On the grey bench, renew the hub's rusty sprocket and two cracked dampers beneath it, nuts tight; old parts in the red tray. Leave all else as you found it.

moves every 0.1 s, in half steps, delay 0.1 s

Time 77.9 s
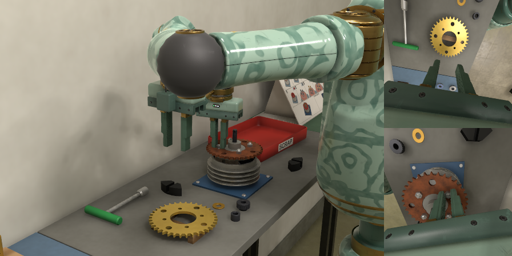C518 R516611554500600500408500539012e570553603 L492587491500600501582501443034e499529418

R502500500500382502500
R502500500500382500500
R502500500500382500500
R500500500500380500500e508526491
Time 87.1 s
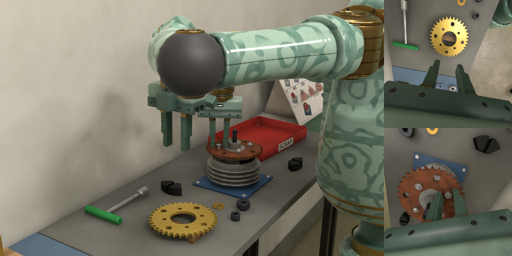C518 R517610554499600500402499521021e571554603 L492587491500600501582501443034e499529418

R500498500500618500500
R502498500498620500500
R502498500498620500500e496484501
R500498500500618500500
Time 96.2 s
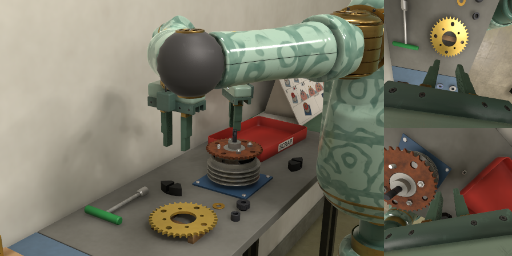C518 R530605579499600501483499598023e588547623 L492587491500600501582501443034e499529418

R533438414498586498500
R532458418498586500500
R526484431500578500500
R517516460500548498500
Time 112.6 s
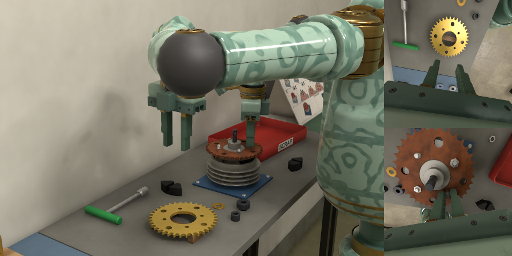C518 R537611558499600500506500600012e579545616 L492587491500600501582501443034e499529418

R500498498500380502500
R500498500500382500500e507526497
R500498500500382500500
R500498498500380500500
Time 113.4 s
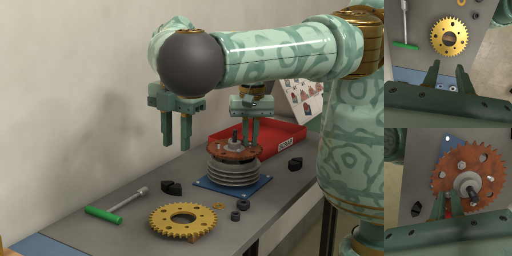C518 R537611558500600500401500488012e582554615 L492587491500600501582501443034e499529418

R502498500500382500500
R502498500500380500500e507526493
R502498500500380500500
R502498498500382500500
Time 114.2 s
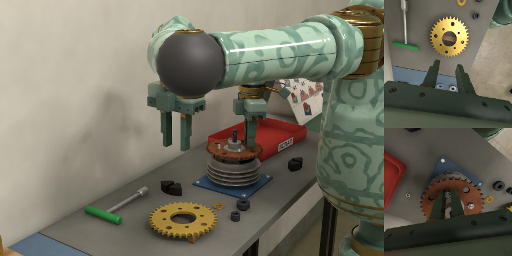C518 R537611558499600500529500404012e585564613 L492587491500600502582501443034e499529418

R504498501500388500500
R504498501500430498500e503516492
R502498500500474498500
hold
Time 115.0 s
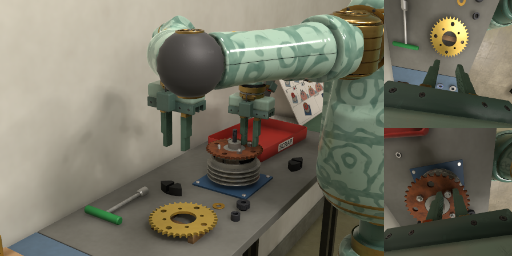C518 R537611558499600500586501450022e586569611 L492587491500600501582501443034e499529418

R502500500
R502500498500508500500
R502500498500548500500
R500500500500592500500
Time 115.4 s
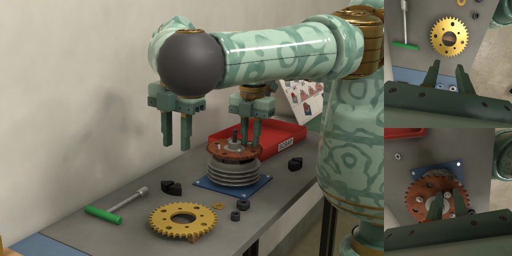C518 R537611558499600500583501445021e586568611 L492587491500600501582501443034e499529418

R500500500500616500500
R500498500500620500500e492478509
R500498500500618500500
R502498500500618500500
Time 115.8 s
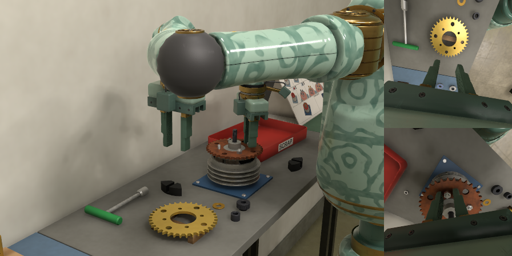C518 R537611558499600500515500401021e585563613 L492587491500600501582501443034e499529418

R500498500500618500500e495478507
R500498500500618500500
R500500498500618500500
R500500500500620500500
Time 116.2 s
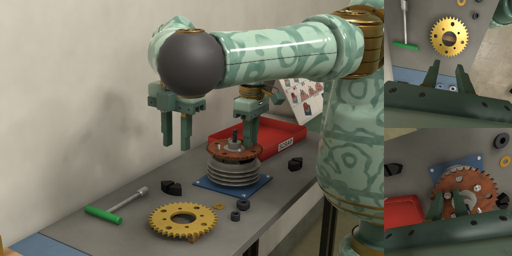C518 R537611558499600501434500425021e583559614 L492587491500600501582501443034e499529418

R502500500498620500500e495482505
R502498500498618500500
R502498500500618500500
R500498500500618500500
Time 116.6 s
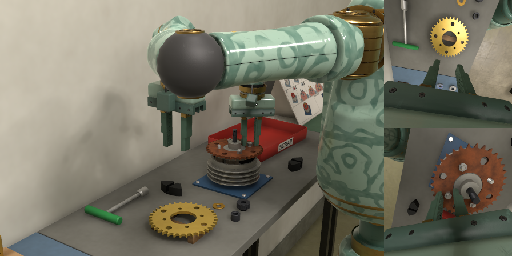C518 R537611558499600500400499502021e582554616 L492587491500600501582501443034e499529418

R500498498500618500500e494482501
R500498498500620500500
R502500500500620500500
R500500500498618500500
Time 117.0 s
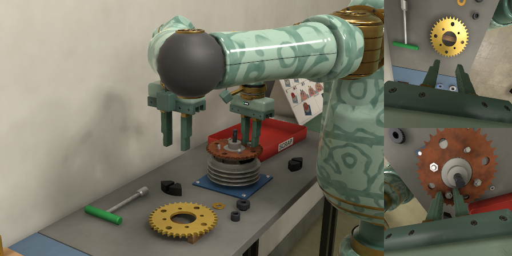C518 R537611558499600501438499578021e581549616 L492587491500600501582501443034e499529418

R502500498498618500500e496482501
R502498500500620500500
R500498500500618500500
R500498500500618500500
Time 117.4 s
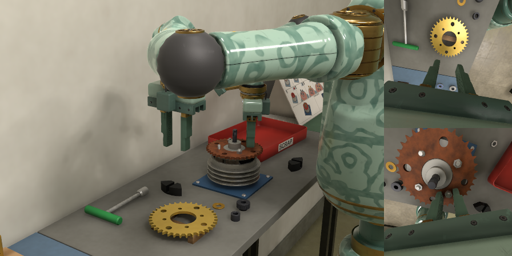C518 R537611558499600501519499598021e579544616 L492587491500600501582501443034e499529418

R500498498498620500500e496482499
R502498498498612500488
R502500500500570500500
R500500500500526500500
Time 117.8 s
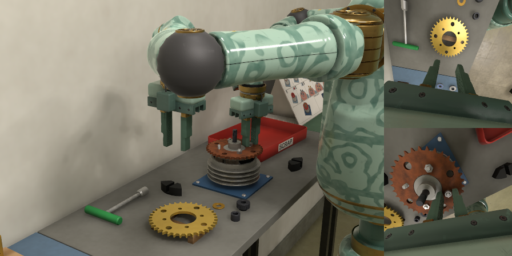C518 R537610558499600500585500553012e578539616 L492587491500600501582501443034e499529418

R500500500
R500500500500492500500
R500500500500450500497
R500500500500406500497
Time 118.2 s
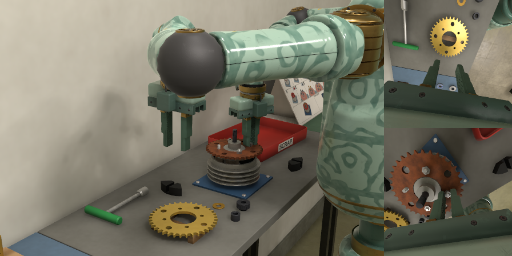C518 R537610558500600500584500554012e578539616 L492587491500600501582501443034e499529418

R500500500500384502505
R500500500500382502500e508528501
R500500498500380500500
R500500498500380500500
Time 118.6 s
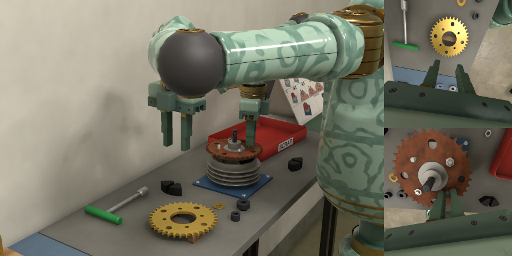C518 R537610558499600500517500598012e579543617 L492587491500600501582501443034e499529418

R500500498500380500500
R498500498500382500500e507528497
R500500498500380500500
R500500498500380502500
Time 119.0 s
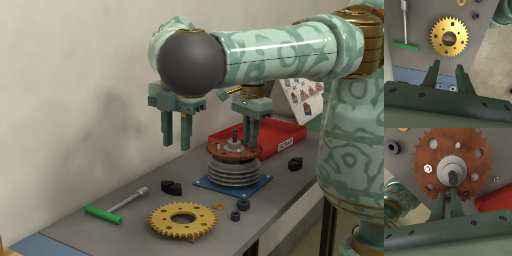C518 R537610558500600500436499577012e580547616 L492587491500600501582501443034e499529418

R500500498500380502500
R500500498500380500500e507526495
R500500498500382500500
R502500498500380500500
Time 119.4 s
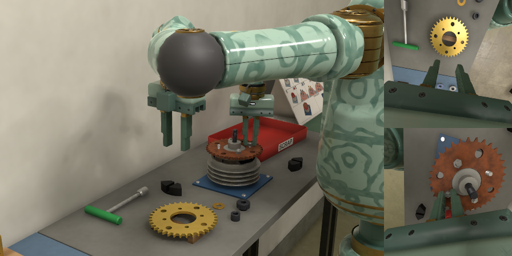C518 R537610558499600500400499499012e582552616 L492587491500600501582501443034e499529418

R502500498500382500500
R502500498500382500500e507528493
R502500500500380500500
R502500500500380500500
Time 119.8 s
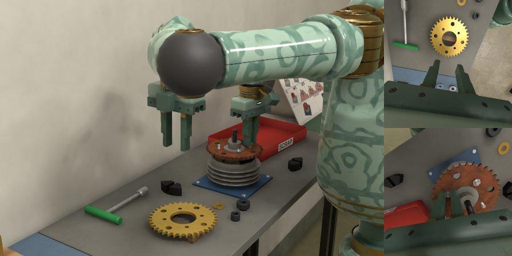C518 R537610558499600500436500423012e583557615 L492587491500600501582501443034e499529418

R504500501500380500500
R504500501500382500500e508528491
R504500501502380500500
R504500501502380500500
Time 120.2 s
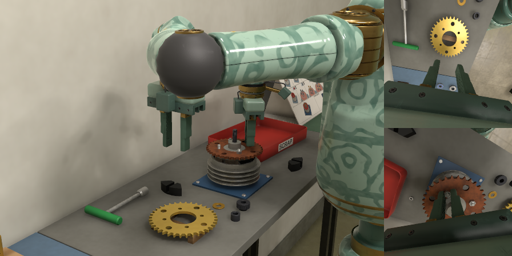C518 R537610558499600500517500402012e585562613 L492587491500600501582501443034e499529418

R504500501500380500500e508526487
R504500501500388498500
R504500501500430498500
R504500501500474500500
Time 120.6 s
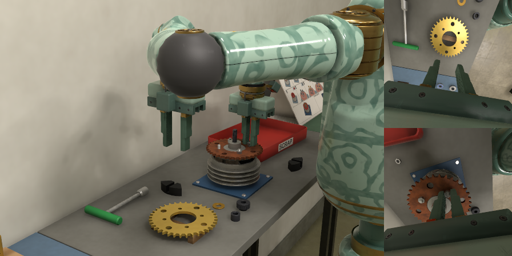C518 R537610558499600500584501445012e586567611 L492587491500600502582501443034e499529418

R504500501500496500500
hold
R502500500500500500500
hold
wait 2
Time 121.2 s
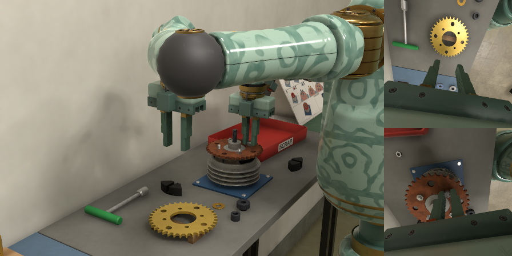C518 R537610558499600500587501450012e586568611 L492587491500600501582501443034e499529418

R502500500500500500500
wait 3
R500500500500500500510
R500500500500500500509
hold
R502498500500532500500
R502498500500580498500
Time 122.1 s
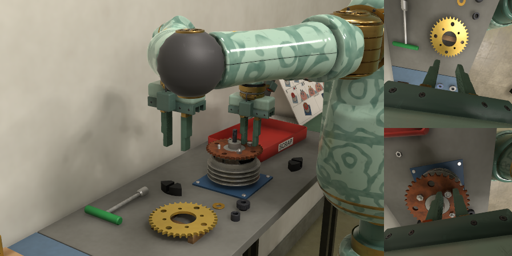C518 R537610558499600500587501450021e586568611 L492587491500600501582501443034e499529418

R502500500500610498500
R502500500500618500500e492478509
R502498500500618500500
R502498500500618500500
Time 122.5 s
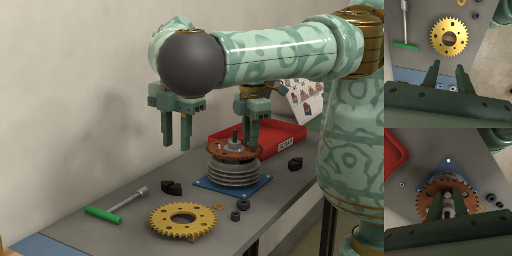C518 R537610558499600500534500406021e585563613 L492587491500600501582501443034e499529418

R500498500500620500500e493478507
R500500500500620500500
R500500500500620500500
R500498500500620500500
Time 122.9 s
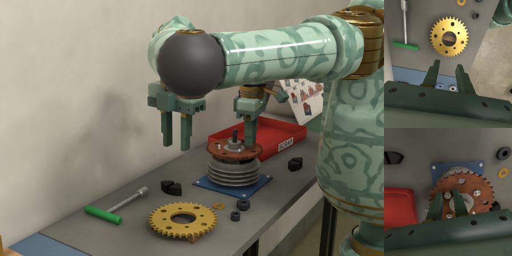C518 R537610558499600500450500413021e583559615 L492587491500600501582501443034e499529418

R502498500500618500500e495480503
R502500500500618500500
R500500500500620500500
R500500498498620500500
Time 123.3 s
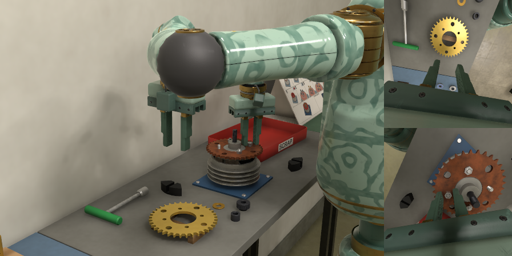C518 R537610558499600501402499482021e582554616 L492587491500600502582501443034e499529418

R500498498498618500500e493480503
R502498500500618500500
R502498500500618500500
R500498498500618500500
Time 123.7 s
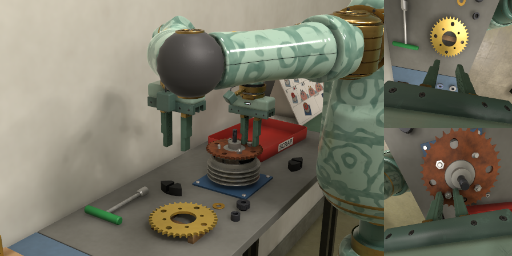C518 R537610558499600500423499564021e581549616 L492587491500600501582501443034e499529418

R500500498498620500500e494482499
R500500500498620500500
R500498500500620500500
R502498500500618500500e494478499
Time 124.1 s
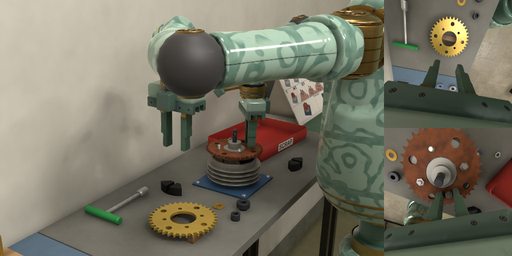C518 R537610558499600500500500600021e579544617 L492587491500600501582501443034e499529418

R502498498500618500500
R502500500498618500488
R500498500500588500500
R500498500500542500500
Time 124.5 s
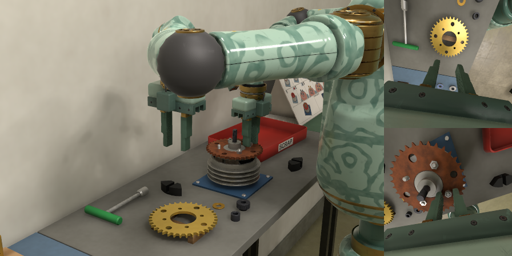C518 R537610558499600500577500564013e578538616 L492587491500600501582501443034e499529418

hold
R500498500500500500497
R500498500500470500497
R500498500500424500505e506520503
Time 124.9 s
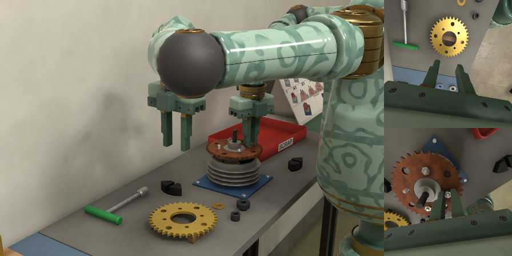C518 R537610558499600500587500549012e577537616 L492587491500600501582501443034e499529418

R500498500500396500500
R500498500500386500500
R500498500500386502500
R500498498500386502500
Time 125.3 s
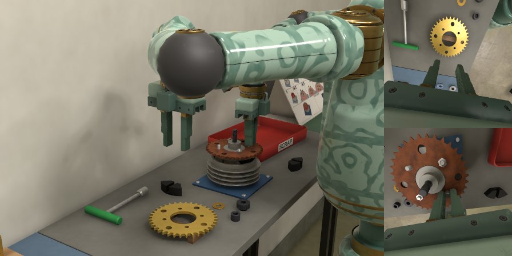C518 R537610558500600500538500592012e578541616 L492587491500600501582501443034e499529418

R500498498500386500500e506526499
R500498498500386500500
R500498500500386500500
R500498498500386500500
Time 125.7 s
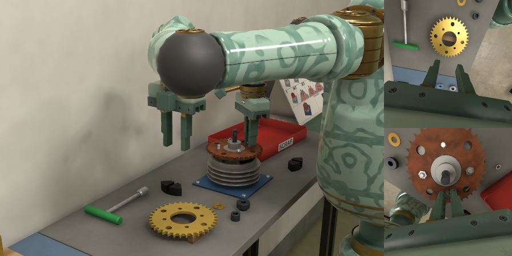C518 R537610558499600500457500590012e580546617 L492587491500600501582501443034e499529418

R500498498500386500500
R500498498500386500500e507526497
R500498498500386502500
R500498498500388502500
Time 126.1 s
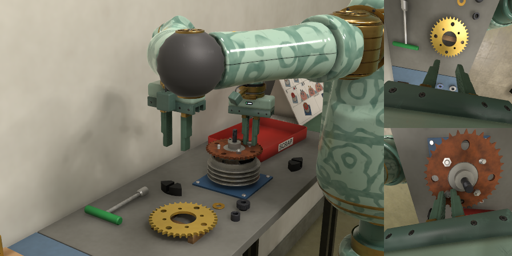C518 R537610558500600500404500528012e581551616 L492587491500600501582501443034e499529418

R502498498500386500500
R502498498500386500500
R502498498500386500500e509526493
R502498498500386500500
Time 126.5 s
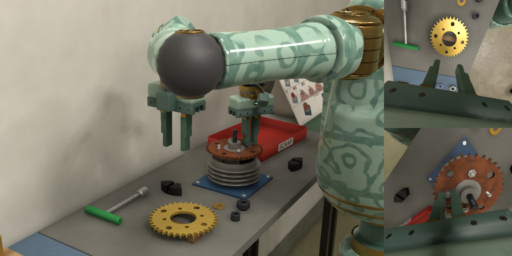C518 R537610558499600500414499448012e582555615 L492587491500600501582501443034e499529418

R502498498500386500500
R502498498500386500500
R502498498500384500500e507526493
R504498501500386500500
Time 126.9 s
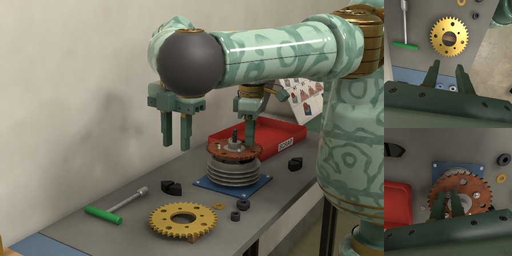C518 R537610558499600500481500402012e584560614 L492587491500600501582501443034e499529418

R504496501500386500500
R504494501502386500500
R504492499500416500500e503514492
R502496498500460500500e503510494
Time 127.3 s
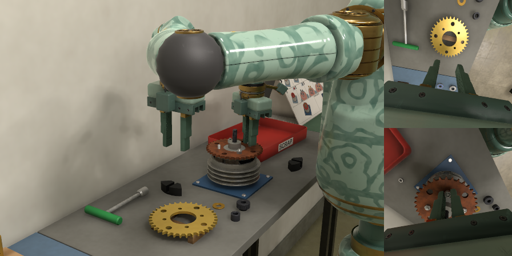C518 R537610558499600500560501420012e585564612 L492587491500600501582501443034e499529418

hold
R502500500
R502500500500500500500
hold
R502492500
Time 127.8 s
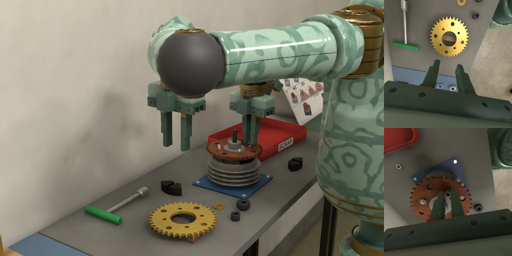C518 R537609558499600500573501432012e586566612 L492587491500600501582501443034e499529418

R502468500
R504446501500510500500
R512456502500550500500
R522480504500590498500
